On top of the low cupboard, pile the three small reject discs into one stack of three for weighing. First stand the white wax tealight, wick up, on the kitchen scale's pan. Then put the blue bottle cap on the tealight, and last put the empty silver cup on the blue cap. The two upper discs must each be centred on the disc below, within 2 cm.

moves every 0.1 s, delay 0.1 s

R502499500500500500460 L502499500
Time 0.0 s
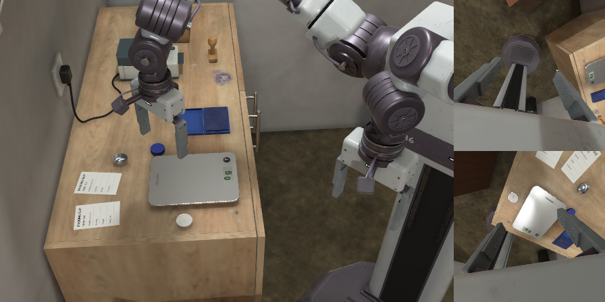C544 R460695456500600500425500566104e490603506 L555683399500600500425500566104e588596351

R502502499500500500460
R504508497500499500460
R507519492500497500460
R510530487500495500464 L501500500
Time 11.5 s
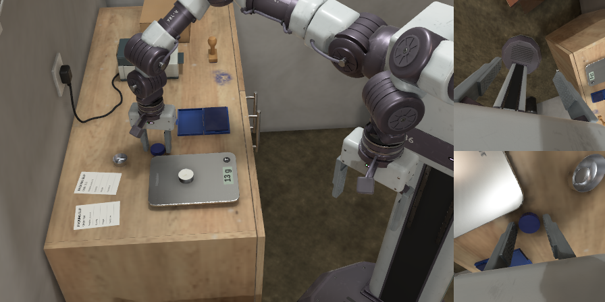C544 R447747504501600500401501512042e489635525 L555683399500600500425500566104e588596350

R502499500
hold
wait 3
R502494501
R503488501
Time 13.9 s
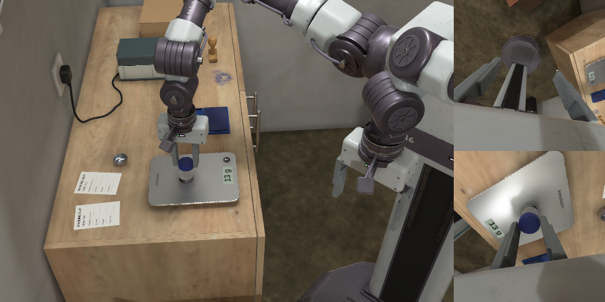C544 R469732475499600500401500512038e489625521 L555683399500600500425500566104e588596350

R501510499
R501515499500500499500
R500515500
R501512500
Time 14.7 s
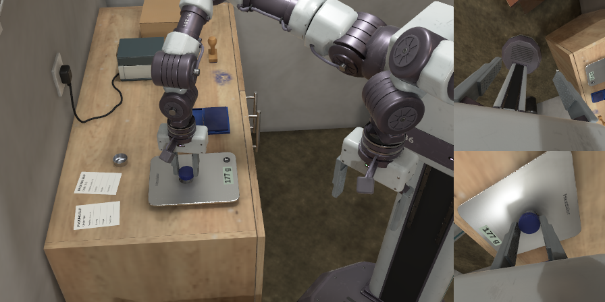C544 R469739474500600500401500512038e486631519 L555683399500600500425500566104e588596350

R501499501
hold
hold
hold
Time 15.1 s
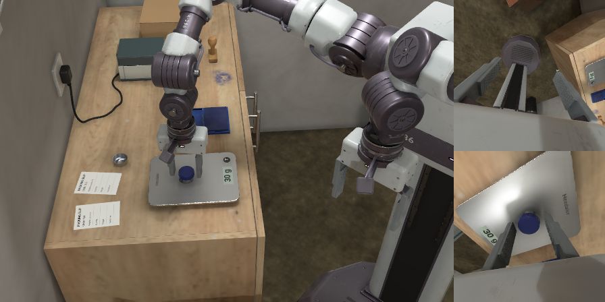C544 R469739474500600500401500512055e486631519 L555683399500600500425500566104e588596350

hold
hold
hold
hold
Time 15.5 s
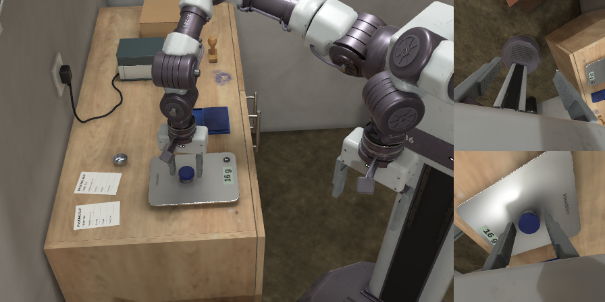C544 R469739475500600500401500512055e486631519 L555683399500600500425500566104e588596350

hold
hold
R501499501
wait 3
R501492501
R500486502
R492477505499501500500
R482476509498502500500
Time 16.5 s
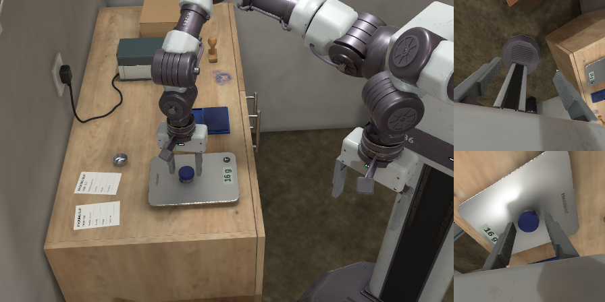C544 R468736475500600500401500512055e487628520 L555683399500600500425500566104e588596350

R466483515497505500500
R454495521497506501500
R446505524497507501500e495509496
R445509524497507501500e491511490
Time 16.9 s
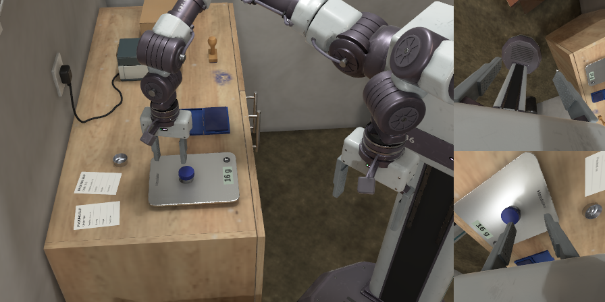C544 R454732481500600497402500518055e488628521 L555683399500600500425500566104e588596350

R447510524497507501500e488510484
R450509523497507502500e486508479
R457507519497506502500
R465505515497505502500
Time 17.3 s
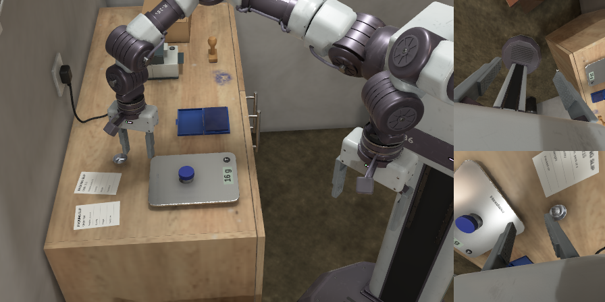C544 R434736490499600492404501527055e484631515 L555683399500600500425500566104e588596350

R475504511
R484502507499502501500
R493500503
hold
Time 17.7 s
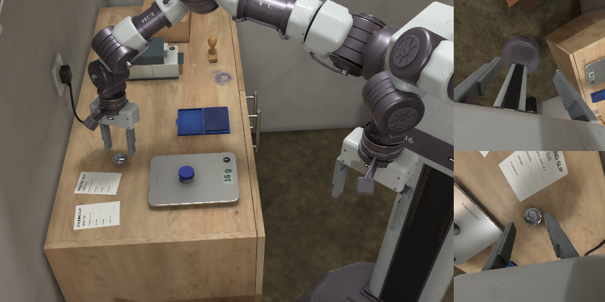C544 R424737493498599490405501531055e481632509 L555683399500600500425500566104e588596350

hold
hold
hold
R502502501
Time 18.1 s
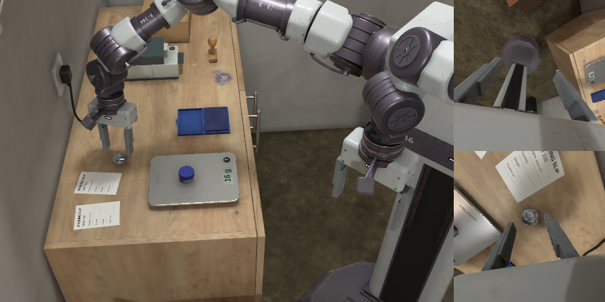C544 R424737494497599490405501531055e481632510 L555683399500600500425500566104e588596350

R501506501
R501513501500501501500
R501516501
R502517501
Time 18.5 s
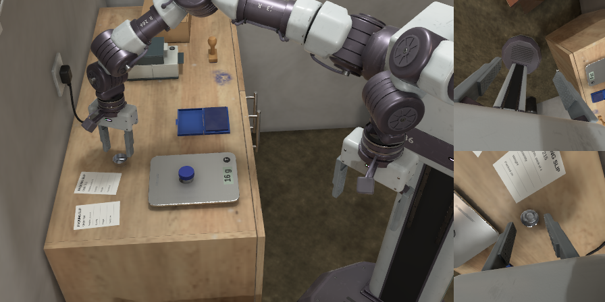C544 R424741494497599490405500532055e480635509 L555683399500600500425500566104e588596350

R502514501
R502510500
R502506500500500500482
R501502500
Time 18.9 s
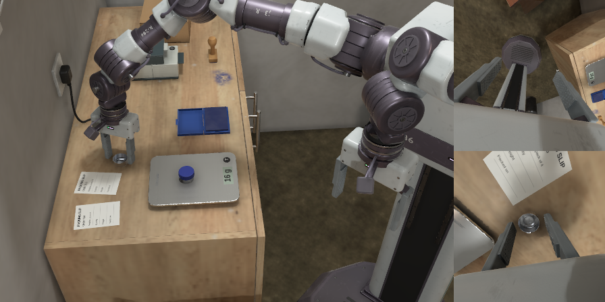C544 R424747494497599490405500532055e479637508 L555683399500600500425500566104e588596350

R502500500
hold
R502499500
hold
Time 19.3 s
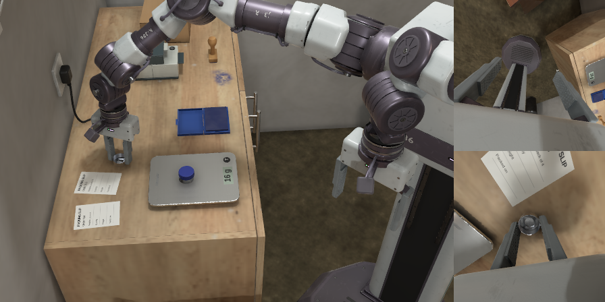C544 R424747494497599490405500532037e479638507 L555683399500600500425500566104e588596350

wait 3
R501493500
R502486500
R503474500
R506465499
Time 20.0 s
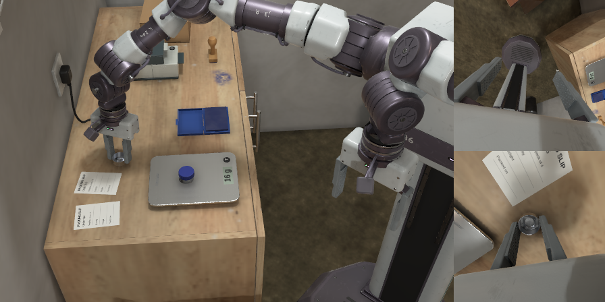C544 R424745494497599490405500532037e480635509 L555683399500600500425500566104e588596350

R515458494
R526458490e516485526
R537468485501500500500e519497533
R544483482e517500528
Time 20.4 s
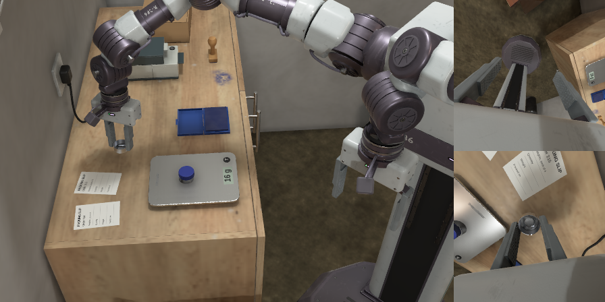C544 R430730491496599490405499532037e486630519 L555683399500600500425500566104e588596350

R551494480e515498522
R555499478e513489515
R556500478e511489511
R555501479e508490507
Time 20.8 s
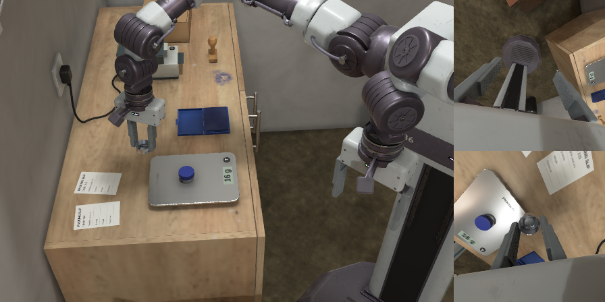C544 R448728483496599491405499532037e492627526 L555683399500600500425500566104e588596350

R548501481e505494504
R541501484
R530501488
R521500492
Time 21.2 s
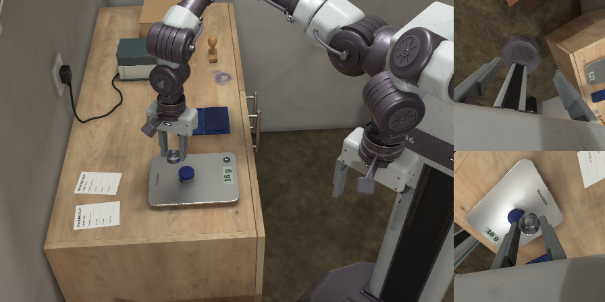C544 R465729476496600491405499532037e493625527 L555683399500600500425500566104e588596350

R512500495
hold
hold
hold
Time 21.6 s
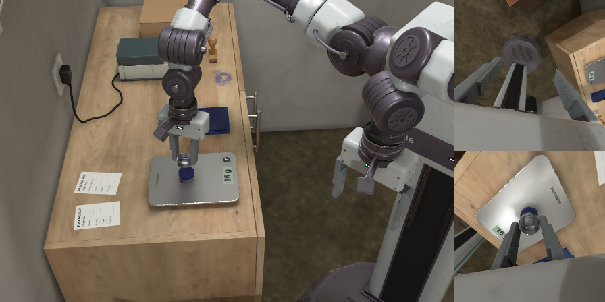C544 R468729474496600491405499532037e493625528 L555683399500600500425500566104e588596351

R502504501
R503509501
R504514501
R503514500500499500500
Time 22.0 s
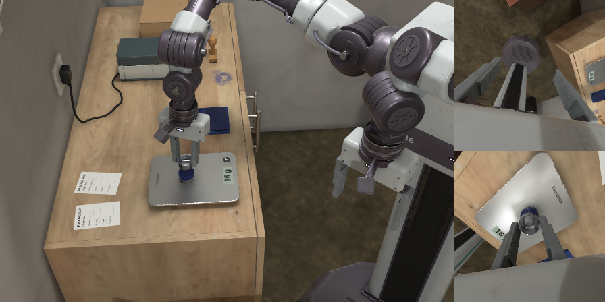C544 R469732475496600491405500532037e493627528 L555683399500600500425500566104e588596350

R503512500
R502507501
R502504501
R501501500500500500518
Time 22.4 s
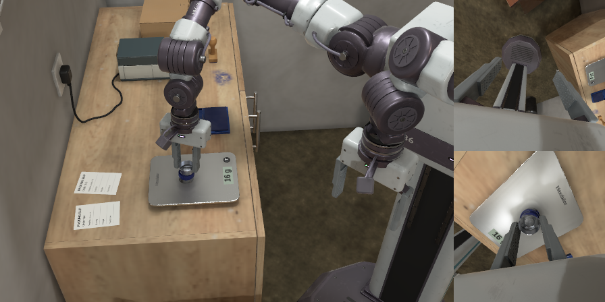C544 R469736475497600491405500531037e492630527 L555683399500600500425500566104e588596350

hold
R501498500
hold
hold
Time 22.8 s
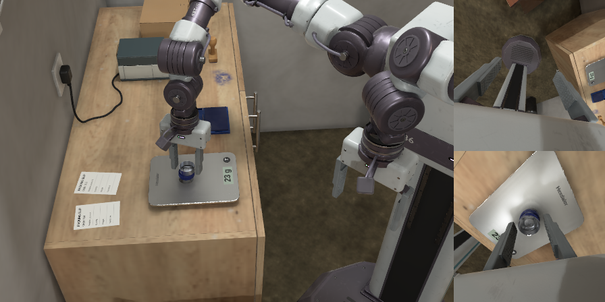C544 R469736475497600491405500531055e492631527 L555683399500600500425500566104e588596350

hold
hold
hold
R501493500
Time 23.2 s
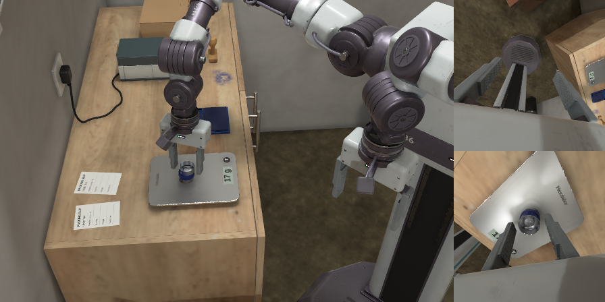C544 R469736475497600491405500531055e492631527 L555683399500600500425500566104e588596350

R501486501500500500525
R502472502
R503462505
R505451510
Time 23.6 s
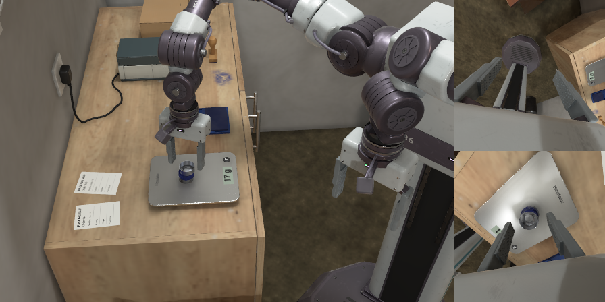C544 R469727475497600491405500531072e495623528 L555683399500600500425500566104e588596350

R507449516
R508453519
R508462519
R506474515
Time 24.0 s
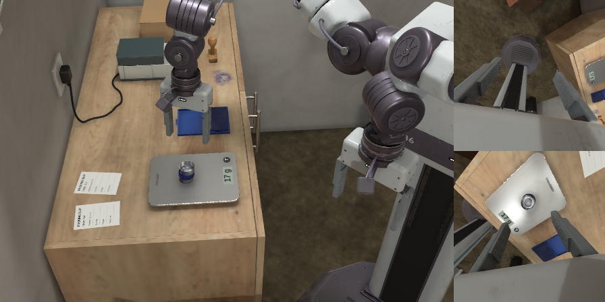C544 R472710482497600491405500531080e505607531 L555683399500600500425500566104e588596350

R504483510
R503492505
hold
hold
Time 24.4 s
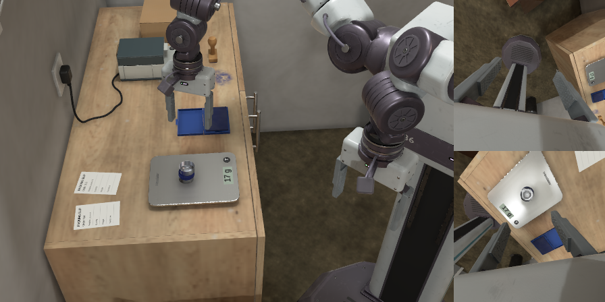C544 R472706484497600491405500531080e509603532 L555683399500600500425500566104e588596351

R501499500
hold
hold
hold
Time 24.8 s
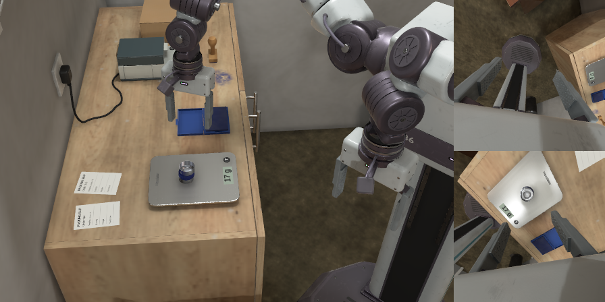C544 R472706484497600491405500531080e509603532 L555683399500600500425500566104e588596350

hold
hold
hold
hold
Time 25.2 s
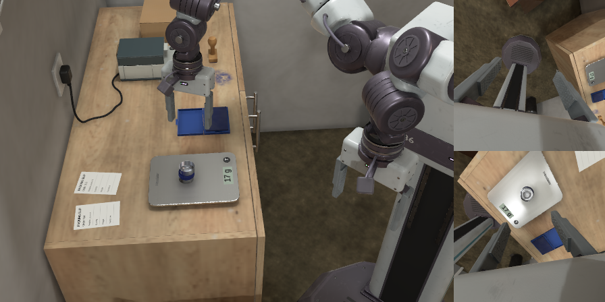C544 R472706484497600491405500531080e509603532 L555683399500600500425500566104e588596350

done
